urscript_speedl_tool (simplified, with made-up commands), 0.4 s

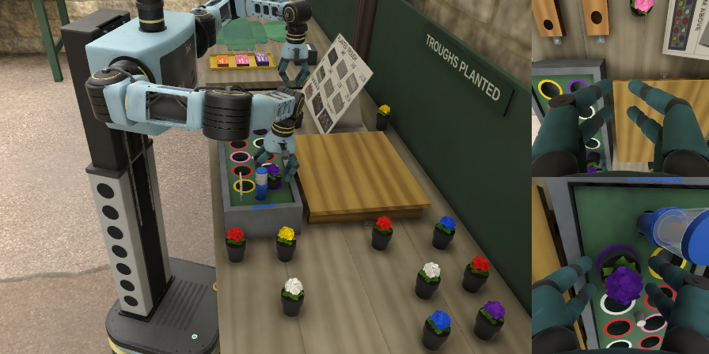R 38 726 1024, -14 99 -2, -98 -14 -13, 62, tips 19 -39 131, 19 39 131, -19 39 131, -19 -39 131. L 104 612 1396, 0 100 0, 100 0 10, 16, tips 18 16 131, 19 -16 131, -19 -16 131, -19 16 131. Base. Camera 862, 1 59 81, 100 -2 0

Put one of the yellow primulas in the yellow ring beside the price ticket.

right: speedl(in_tool([0.060, -0.004, -0.171, 0.09, 0.01, 0.00]), a=5)
right: rq_move(113)
right: set_thumb([0.000, 0.000, 0.000])
right: set_index([0.000, 0.000, 0.000])
right: set_middle([0.000, 0.000, 0.000])
right: set_ring([0.000, 0.000, 0.000])
left: speedl(in_tool([0.000, 0.000, 0.000, 0.00, 0.00, 0.00]), a=5)
left: rq_move(218)
left: set_thumb([0.000, 0.000, 0.000])
left: set_index([0.000, 0.000, 0.000])
left: set_middle([0.000, 0.000, 0.000])
left: set_ring([0.000, 0.000, 0.000])
set_base([0.000, 0.000, 0.000])
